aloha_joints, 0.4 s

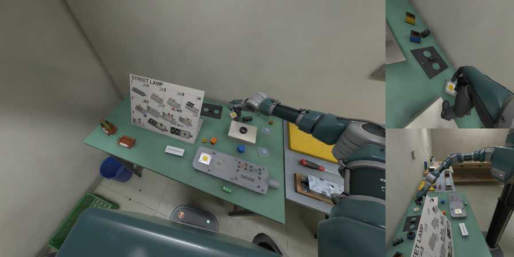R joints 79 37 -103 78 63 -36 37, 665 -119 931, 0 1 -100, 94 35 1, 35, tips 15 13 111, 15 82 112, 6 44 74, -10 40 66, -21 39 59. Torso joints 800. Base. Camera 125 11 1510, 56 12 -82, 20 -98 0
[1.381, 0.654, -1.798, 1.364, 1.096, -0.625, 0.639, 0.37, 0.015, 0.013, 0.111, 0.015, 0.082, 0.112, 0.006, 0.044, 0.074, -0.010, 0.040, 0.066, -0.021, 0.039, 0.059, 0.800, 0.000, 0.000, 0.000]

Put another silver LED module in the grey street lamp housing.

[1.290, 0.494, -1.691, 0.886, 1.597, -0.554, -0.112, 0.37, 0.015, 0.012, 0.111, 0.015, 0.082, 0.112, 0.006, 0.044, 0.074, -0.010, 0.040, 0.066, -0.021, 0.039, 0.060, 0.800, 0.000, 0.000, 0.000]
